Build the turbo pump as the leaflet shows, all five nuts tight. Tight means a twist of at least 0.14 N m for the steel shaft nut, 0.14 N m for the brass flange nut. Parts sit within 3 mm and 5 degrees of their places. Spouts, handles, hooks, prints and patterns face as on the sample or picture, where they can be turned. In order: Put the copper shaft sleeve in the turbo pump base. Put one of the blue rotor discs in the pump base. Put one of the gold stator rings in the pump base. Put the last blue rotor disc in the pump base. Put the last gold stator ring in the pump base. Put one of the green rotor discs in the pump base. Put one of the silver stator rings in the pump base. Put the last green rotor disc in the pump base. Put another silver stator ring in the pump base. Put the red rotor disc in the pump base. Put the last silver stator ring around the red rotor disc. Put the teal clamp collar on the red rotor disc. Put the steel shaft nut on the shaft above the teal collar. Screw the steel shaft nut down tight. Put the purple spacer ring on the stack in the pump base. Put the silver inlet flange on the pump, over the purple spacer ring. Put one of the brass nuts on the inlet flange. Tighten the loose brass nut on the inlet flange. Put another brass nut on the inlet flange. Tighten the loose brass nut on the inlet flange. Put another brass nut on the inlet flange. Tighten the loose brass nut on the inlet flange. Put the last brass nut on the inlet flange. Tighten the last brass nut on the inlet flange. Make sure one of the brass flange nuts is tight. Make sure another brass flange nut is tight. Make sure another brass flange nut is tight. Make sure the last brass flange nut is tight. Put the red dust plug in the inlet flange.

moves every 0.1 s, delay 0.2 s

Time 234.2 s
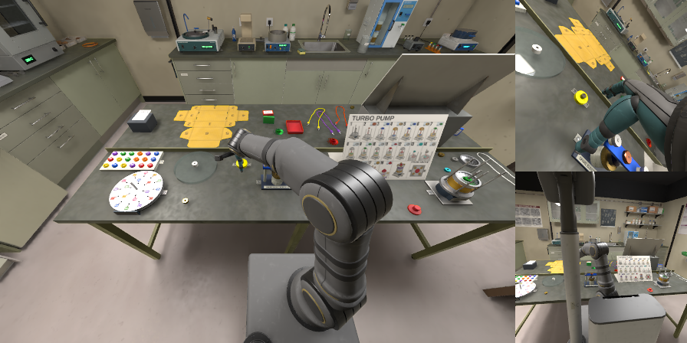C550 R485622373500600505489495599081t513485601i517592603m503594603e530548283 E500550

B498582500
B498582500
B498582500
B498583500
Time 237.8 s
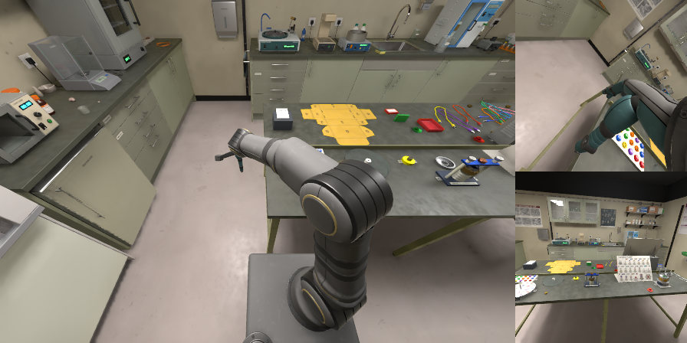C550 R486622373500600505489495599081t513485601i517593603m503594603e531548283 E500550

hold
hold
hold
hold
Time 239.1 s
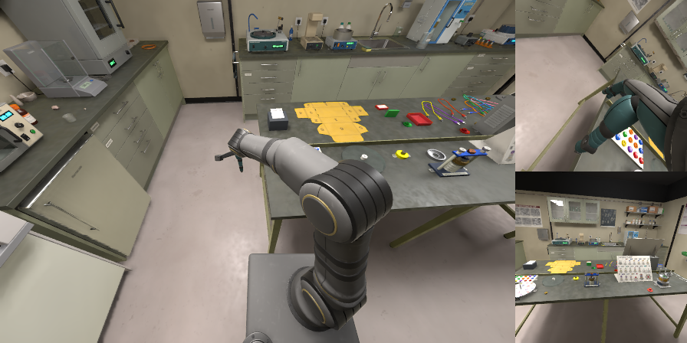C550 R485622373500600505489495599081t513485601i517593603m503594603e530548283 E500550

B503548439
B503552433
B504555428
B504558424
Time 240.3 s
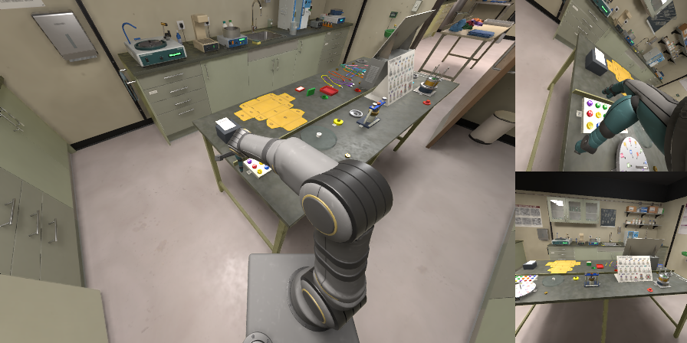C550 R485622373500600505489495599081t513485601i517593603m503594603e530548283 E500550

B506569409
B506568410
B505567412
B505565415
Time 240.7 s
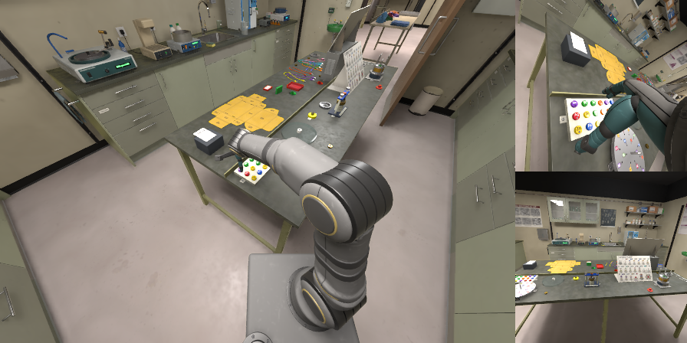C550 R485622373500600505489495599081t513485601i517593603m503594603e531548283 E500550

B504563419
B505560423
B504556427
B504552431
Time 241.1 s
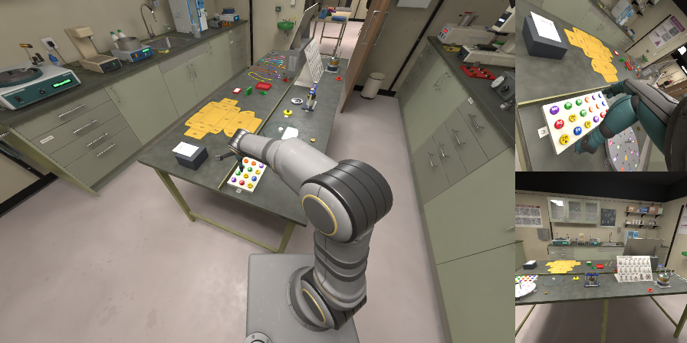C550 R485622373500600505489495599081t513485601i517593603m503594603e531548283 E500550

B503549436
B502545441
B502540448
B501535454
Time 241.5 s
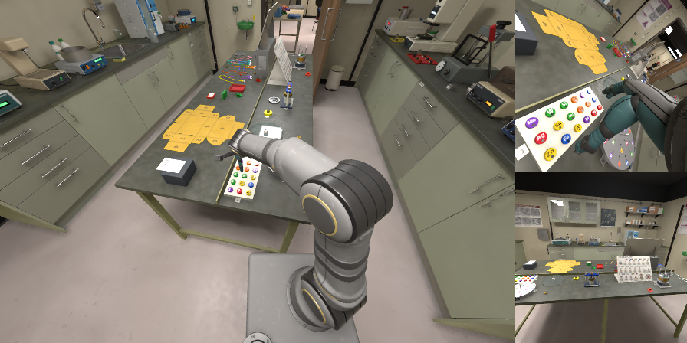C550 R485622373500600505489495599081t513485601i517593603m503594603e531548283 E500550

B501530461
B501525467
B501519475
B500514482
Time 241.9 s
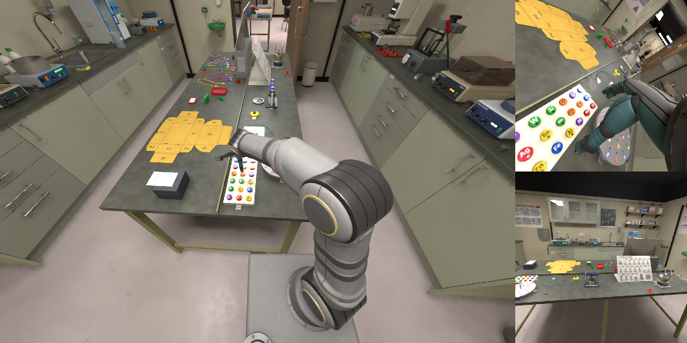C550 R486622373500600505489495599081t513485601i517593603m503594603e531548283 E500550

B500508490
B500504496
B500504500
B500510500
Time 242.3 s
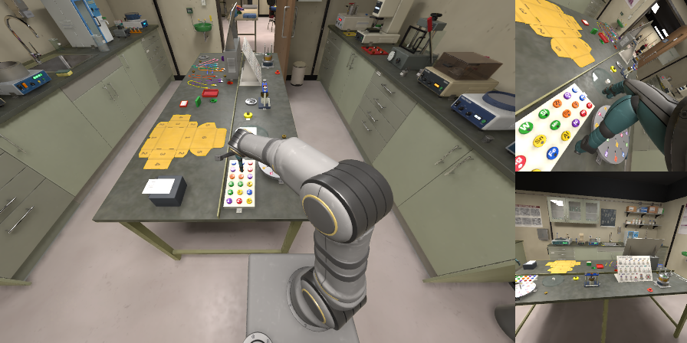C550 R486622373500600505489495599081t513485601i517593603m503594603e531548283 E500550

B500518500
B500525500
B500532500
B500538500
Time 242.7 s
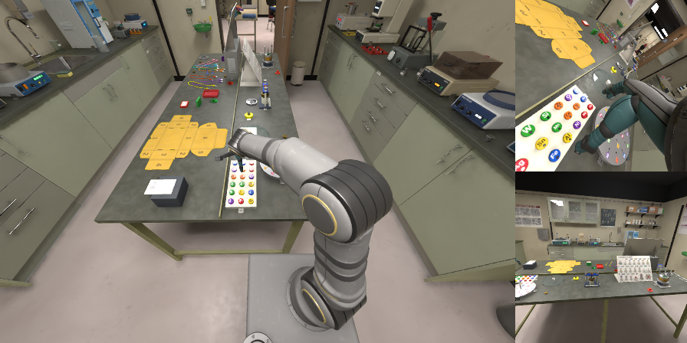C550 R485622373500600505489495599081t513485601i517593603m503594603e530548283 E500550

B500544500
B500549500
B500555500
B500560500
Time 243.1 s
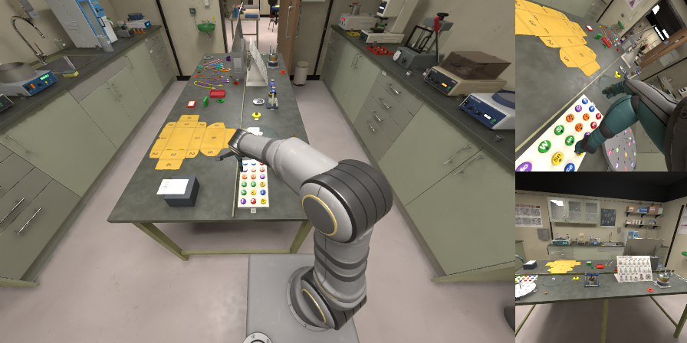C550 R485622373500600505489495599081t513485601i517593603m503594603e530548283 E500550

B500564501
B500568501
B500571500
B500574500
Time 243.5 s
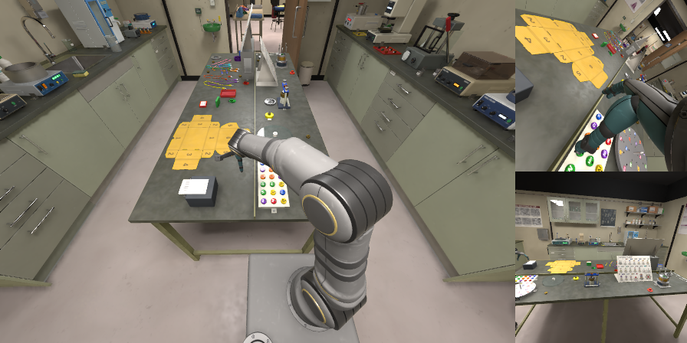C550 R485622373500600505489495599081t513485601i517593603m503594603e530548283 E500550

B500576500
B500578500
B500579500
B500580500
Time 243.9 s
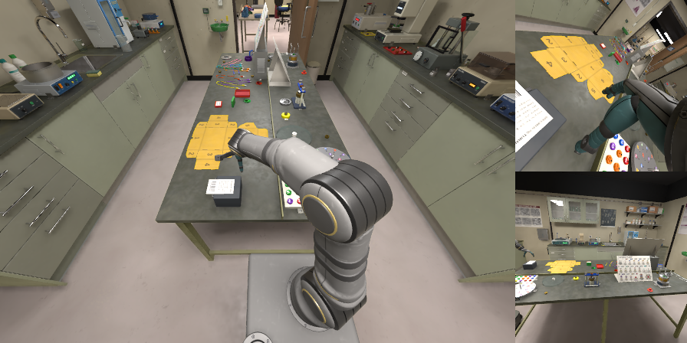C550 R485622373500600505489495599081t513485601i517593603m503594603e530548283 E500550

B500579500
B500578500
B500577500
B500575500
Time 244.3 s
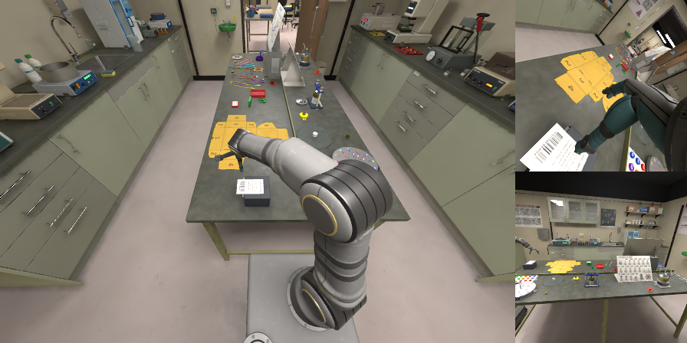C550 R485622373500600505489495599081t513485601i517593603m503594603e530548283 E500550

B500573500
B500569501
B500566500
B500561500
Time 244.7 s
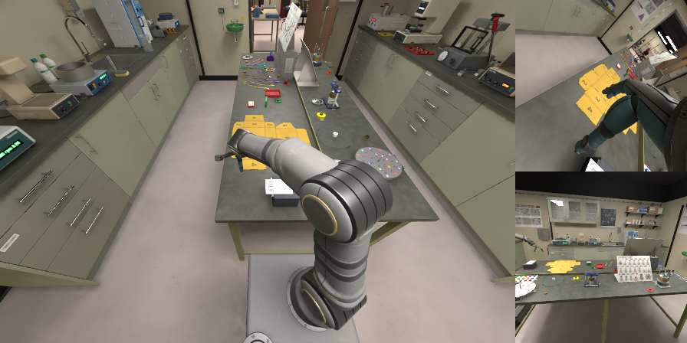C550 R485622373500600505489495599081t513485601i517593603m503594603e531548283 E500550

B500557500
B500551501
B500546500
B500540500
